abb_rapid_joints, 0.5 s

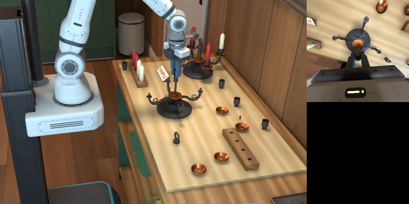R joints 8 11 123 2 44 -31, 472 -50 192, 4 2 -100, 38 -92 0, 17. Torso joints 489. Base. Camera -6 -1535 998, 22 83 -52, 97 -24 3
MoveAbsJ [7.6,11.2,122.7,2.0,44.3,-31.5], vmax, fine, tool0;
g_MoveTo 17.2;
Set_torso [488.7];
Set_base [0.0,0.0,0.0];

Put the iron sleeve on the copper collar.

MoveAbsJ [6.7,13.4,121.9,0.1,44.7,-29.1], vmax, fine, tool0;
g_MoveTo 9.2;
